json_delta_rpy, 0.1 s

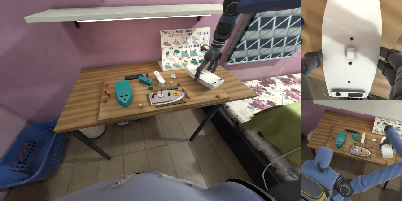R 730 -328 96, 1 1 -100, 58 -82 0, 111, tips 0 -70 177, 15 63 178, -15 64 178. Base. Head 3 48. Camera 135 -2 480, 67 3 -75, 5 -100 0

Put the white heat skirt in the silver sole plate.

{"arm": {"position": {"x": -5.1, "y": 8.2, "z": 20.6}, "rotation": {"roll": -0.2, "pitch": 0.2, "yaw": -3.5}, "grip": 0.63}}
